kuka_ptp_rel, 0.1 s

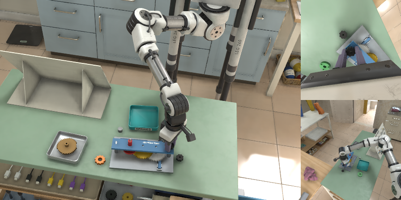R joints 54 108 -105 99 106 -73 154, 758 -61 939, 0 0 -100, 92 -40 0, 26. Torso joints 674. Base. Camera 1568 -23 2008, -69 -11 -72, -22 97 6

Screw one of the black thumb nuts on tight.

PTP_REL {A1 -0.02, A2 -0.02, A3 0.00, A4 -0.01, A5 -0.02, A6 -0.01, A7 0.25}
GRIP(41.9)
